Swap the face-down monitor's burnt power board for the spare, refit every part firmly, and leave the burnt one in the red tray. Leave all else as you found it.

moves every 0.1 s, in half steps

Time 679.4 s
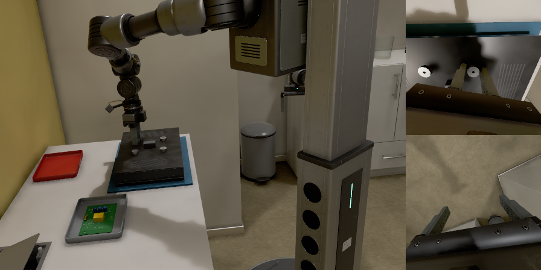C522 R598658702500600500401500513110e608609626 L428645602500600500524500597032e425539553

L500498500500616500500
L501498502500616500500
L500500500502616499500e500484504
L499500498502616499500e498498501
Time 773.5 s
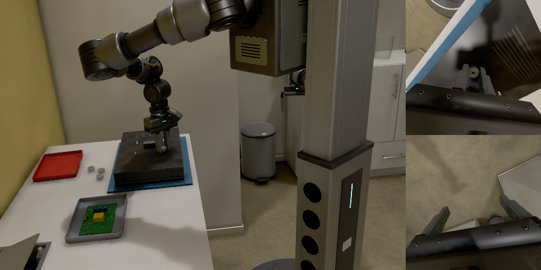C522 R599658702500600500401500513110e608609626 L455645579500600500422500438023e422553534

L501502502500548500500e499492505
L501502502500582500500
L498500501500606500500
L500500500500620500500e495482508
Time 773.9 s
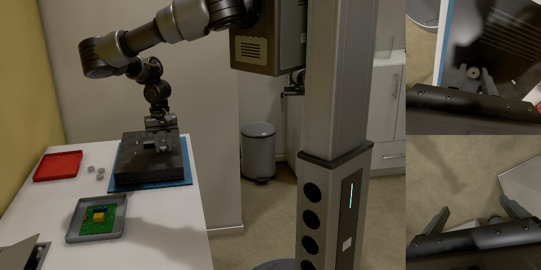C522 R599658702500600500401500513110e608609626 L455645579500600500401500490032e422551535

L500498500502620499500
L500498500500620500500
L499500498500620500500
L500500500500620500500e498482513
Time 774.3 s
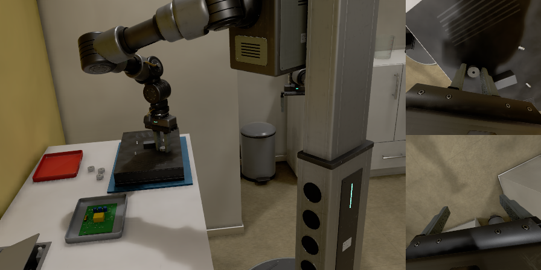C522 R599658702500600500401500513110e608609626 L455645579500600500423500564032e421548537

L502500499500620500500
L500498500500622500500
L500500500500622500500
L500500500500620500500e499482514
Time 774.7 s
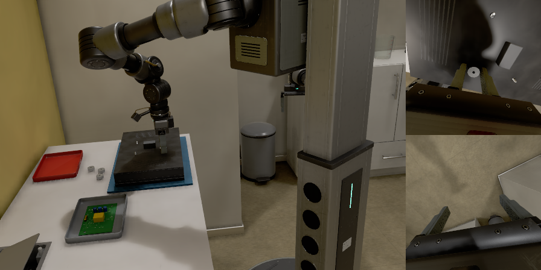C522 R599658702500600500401500513110e608609626 L455645579500600500493500600032e421545539

L500500500500620500500
L500500500500620500500
L500500500500620500500e498480513
L500500500502620499500
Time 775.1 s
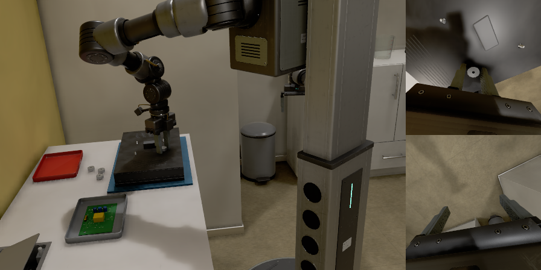C522 R599658702500600500401500513110e608609626 L455645579500600500567500574032e421542542

L500498500502620499500
L502500499500622500500
L502500499500620500500e504482519
L500500500500622500500
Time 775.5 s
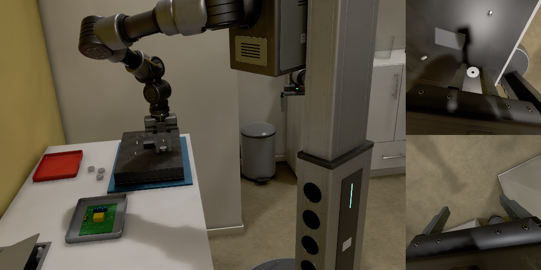C522 R599658702500600500401500513110e608609626 L455645579500600500600500503032e421538544

L500498500500620500500e499492503
L500500500500620500500
L500500500500620500500
L498500501502622499500e499498498
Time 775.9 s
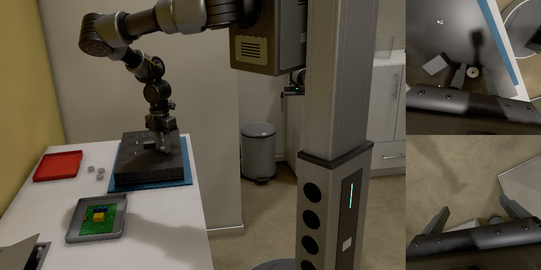C522 R598658702500600500401500513110e608609626 L455645579500600500572500430032e422537546

L501498502502614499500
L501500497500576500500e499506494
L500500500500534500500
hold
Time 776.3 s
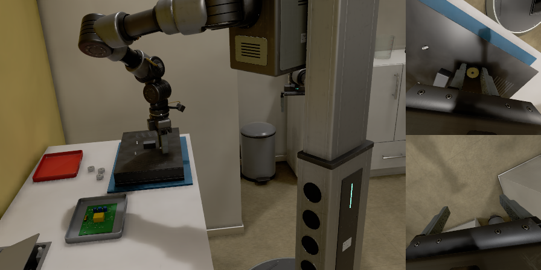C522 R599658702500600500401500513110e608609626 L455645579500600500535500406032e421537545

hold
hold
L500500500500478500488
L500500500500452500500
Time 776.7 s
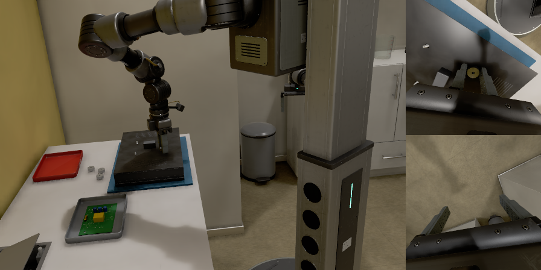C522 R599658702500600500401500513110e608609626 L455645580500600500543500410024e421537545

L499500498500418500500
L499498498500394500500
L501498497500380500500e500516488
L502498499500378500500
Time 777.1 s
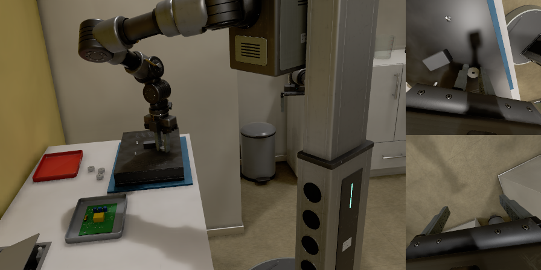C522 R598658702500600500401500513110e608609626 L455645580500600500591500458023e421540542

L502498499500376500500
L502498499500378500500
L502498499500378500500
L502498499499376498500e501514490
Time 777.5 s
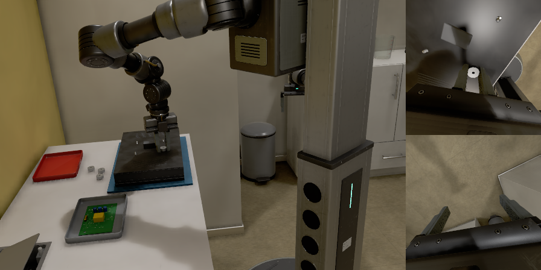C522 R598658702500600500401500513110e608609626 L455645580500600500593500538023e421544540

L502498499499378498500
L502498499500376500500
L502498499500376500500
L502498499500378500500e502514492
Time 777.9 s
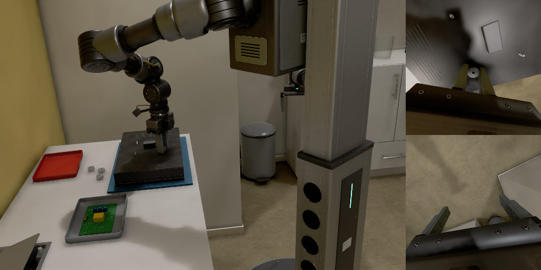C522 R598658702500600500401500513110e608609626 L455645580500600500535500593023e421547538

L502498499500376500500
L502498499500376500500
L502500499499378498500e502514492
L502500499499378498500
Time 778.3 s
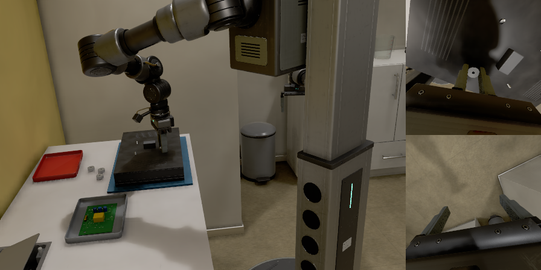C522 R598658702500600500401500513110e608609626 L455645579500600500456500590023e422550536

L502500499500378500500
L502500499500376500500
L502500499500376500500e503512494
L500500500500386500500e498492504
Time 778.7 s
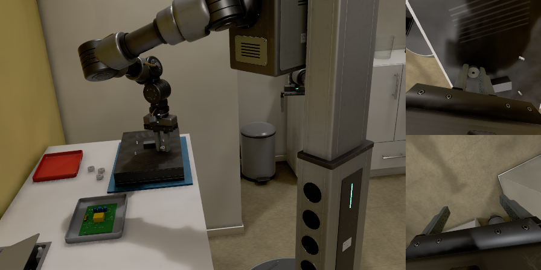C522 R598658702500600500401500513110e608609626 L455645579500600500404500529023e422553534

L500496500500424500500
L501494502500466500500
L502494499
hold
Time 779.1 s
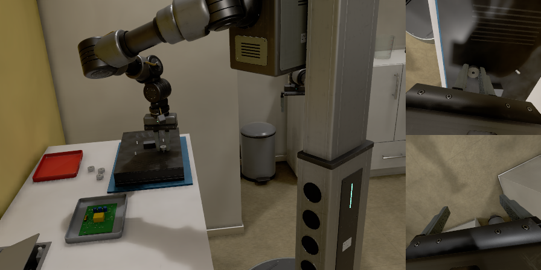C522 R599658702500600500401500513110e608609626 L455644579500600500400500505023e422551535

hold
hold
L491476501500524500500
L476456503500550500500e485460495
L441454509500580500500e479448484
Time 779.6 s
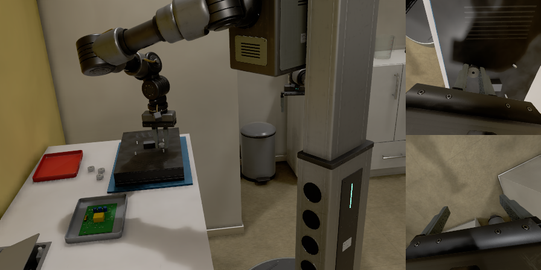C522 R599658702500600500401500513110e608609626 L453640580500600500402500520023e421548535

L407472511499598498500e480448477
L384488515499608498500e483458475
L375496516500612500500e488464484
L376500515500612500500e492468495
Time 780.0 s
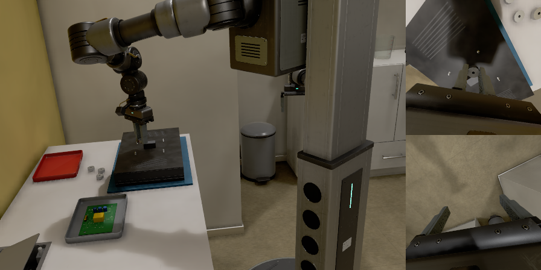C522 R598658702500600500401500513110e608609626 L433637582501600500436501577023e418539531

L375498516501612502500e495466508
L375500516503612501500e499472522
L376506515503612501500
L390532514501612502500
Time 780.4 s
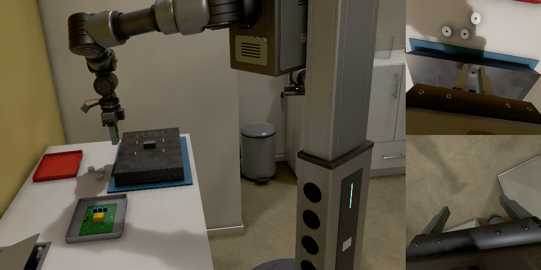C522 R599658702500600500401500513110e608609626 L409637585501600500505500600023e417534534

L411562511501612502500
L446588506501614502500
L476594503501610502500
L498580501501598502500e528560532
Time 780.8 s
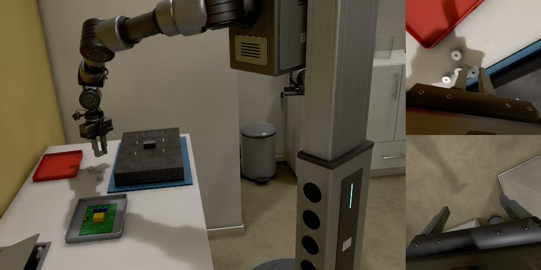C522 R598658702500600500401500513110e608609626 L396651586501600500571499570023e423542546

L503560501501582502500e524550521
L503540498501550502500
L502528499
hold
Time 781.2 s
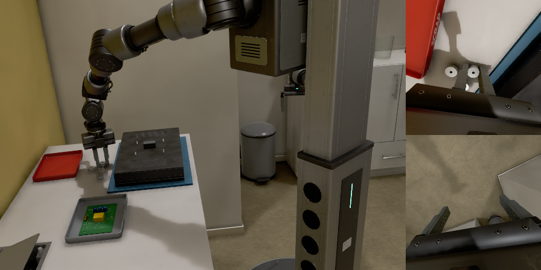C522 R598658702500600500401500513110e608609626 L397660586500600500592500538023e426549549

L503506501
L502502499500500500500
hold
hold
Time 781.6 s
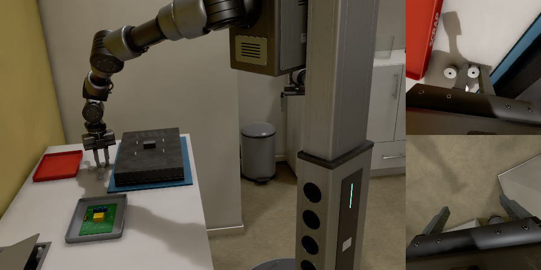C522 R599658702500600500401500513110e608609626 L397661586500600500592500538023e426550549

L502502499500500500515
hold
hold
hold
L500486500500496500500
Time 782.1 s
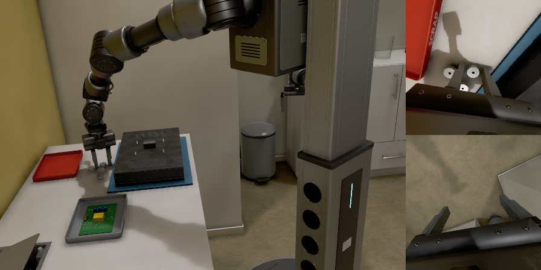C522 R598658702500600500401500513110e608609626 L397661586500600500592500538038e426550549

L500464500500490500500
L498434501500476500500
L503410501500460500500
L520402502499446498500
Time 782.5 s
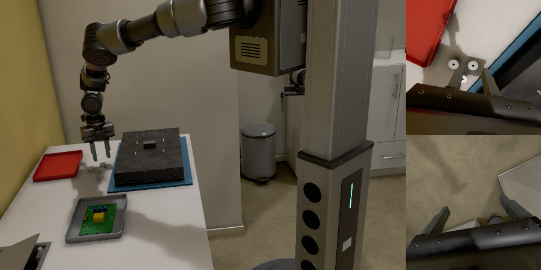C522 R598658702500600500401500513110e608609626 L397650586500600501586500551038e422541544

L549410504499440498500
L580434506499440498500
L603464509500440500500
L614488509497440499500
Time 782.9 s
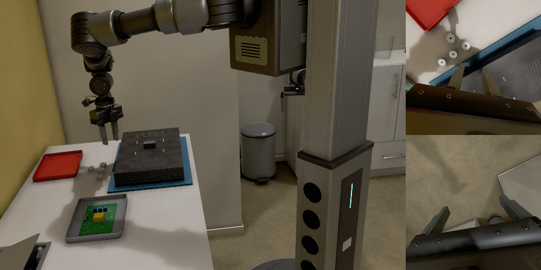C522 R599658702500600500401500513110e608609626 L410637588500600501559500580038e418534536

L620498511499440498500
L612500513499440498500
L603502509499440498500e509518520
L588500508499440498500
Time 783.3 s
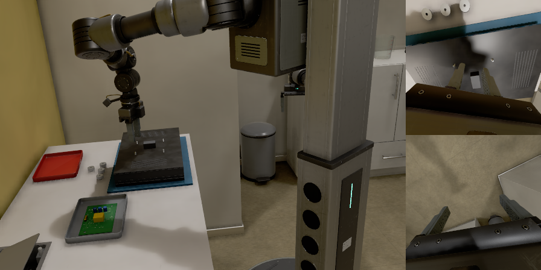C522 R599658702500600500401500513110e608609626 L431636590500600500523500597038e419538538

L570500505499442498500
L549500504500452500500
L523500503500474500500
hold
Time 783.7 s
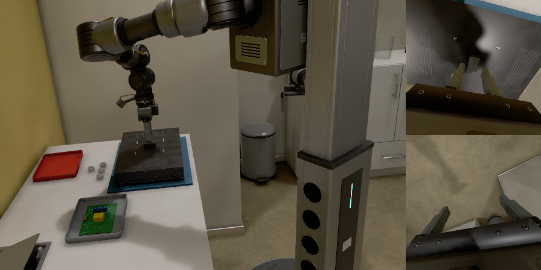C522 R599658702500600500401500513110e608609626 L442636591500600500492500600038e421541541

hold
hold
L499522498500496500506
L499542498500494500500
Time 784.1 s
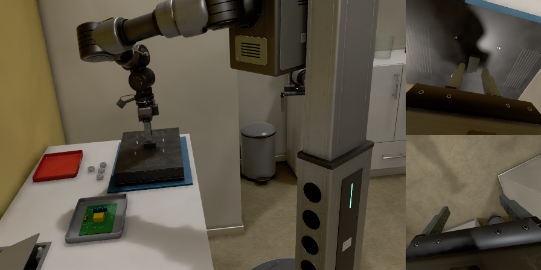C522 R599658702500600500401500513110e608609626 L442637591500600500491500600038e421541541

L501550497
L500538500
L500522500
hold
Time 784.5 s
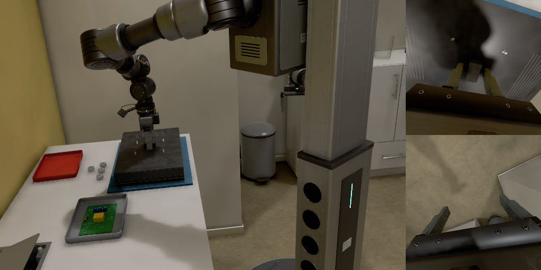C522 R598658702500600500401500513110e608609626 L442645591500600500489500599044e422546541

L500500500
hold
hold
L500500500500500500460
L500500500500500500460
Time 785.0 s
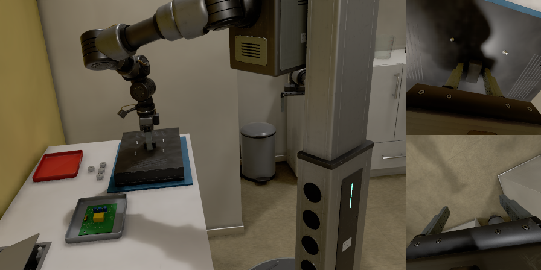C522 R598658702500600500401500513110e608609626 L441645591500600500489500599037e422546541

L500500500500500500460
L500500500500500500471
hold
hold
L500486500
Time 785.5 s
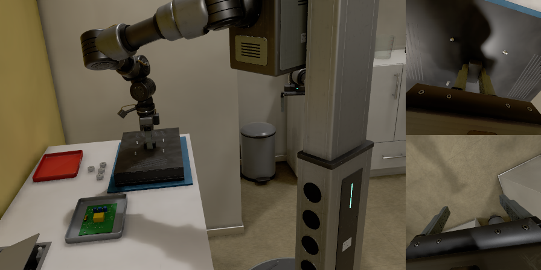C522 R599658702500600500401500513110e608609626 L441645591500600500489500599023e422546541

L500464500
L502438492
L507424473
L513434444e476460451
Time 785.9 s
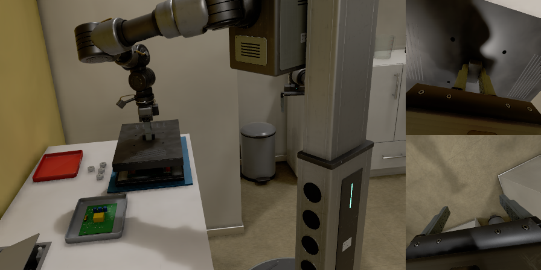C522 R598658702500600500401500513110e608609626 L442634588500600500489500599023e420541539

L520462412e476472431
L526488390
L527496384
L529500383
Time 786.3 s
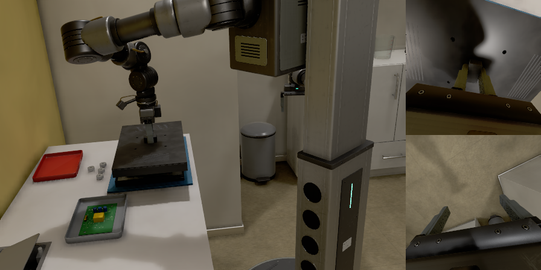C522 R598658702500600500401500513110e608609626 L447631567500600501489499599023e416538524

L529500383
L529498383
L527498384
L528498382
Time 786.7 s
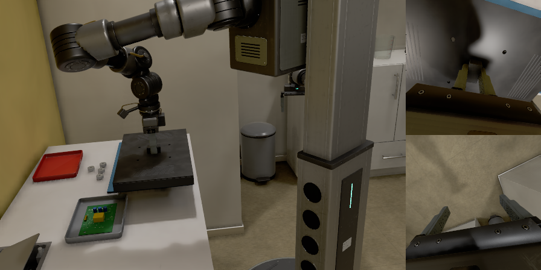C522 R599658702500600500401500513110e608609626 L452631545500600500489500599023e416539505

L529500383e511490396
L529498383
L527498384
L527498384
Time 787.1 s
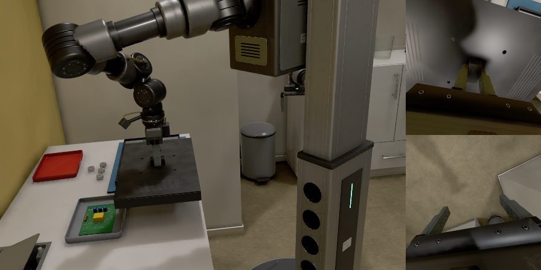C522 R598658702500600500401500513110e608609626 L458631523500600500490500599023e420537484

L529498383499498498500
L529500383
L529500383
L527516391
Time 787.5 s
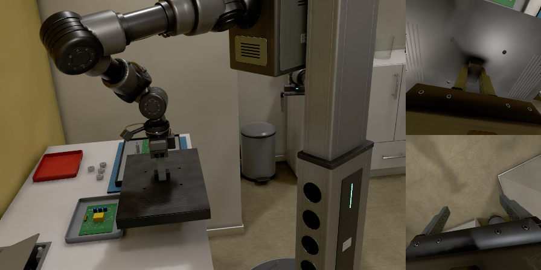C522 R598658702500600500401500513110e608609626 L464632500501600500489500599023e430529459

L523542405
L514566429
L504580460
L502574487
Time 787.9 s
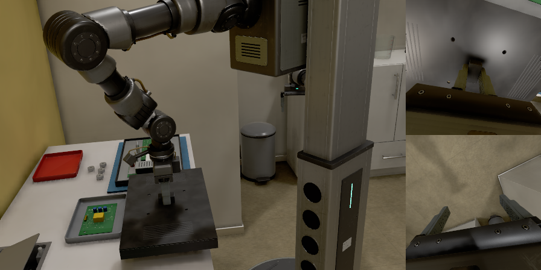C522 R599658702500600500401500513110e608609626 L466645489501600500489500599023e435527453

L500560500
L503538501
L504524502
L503514501
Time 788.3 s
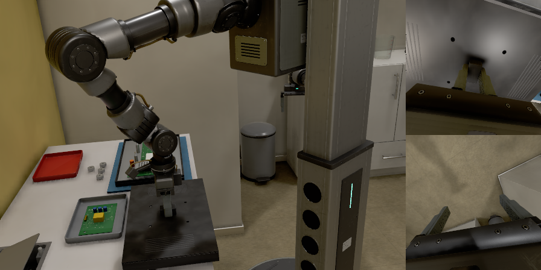C522 R599658702500600500401500513110e608609626 L466652489501600500489500599023e432534458

hold
hold
hold
hold
L502502499500500500521
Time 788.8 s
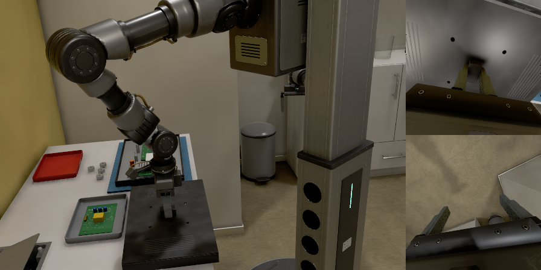C522 R599658702500600500401500513110e608609626 L466653489500600500489500599023e432535458

hold
hold
hold
L500486500
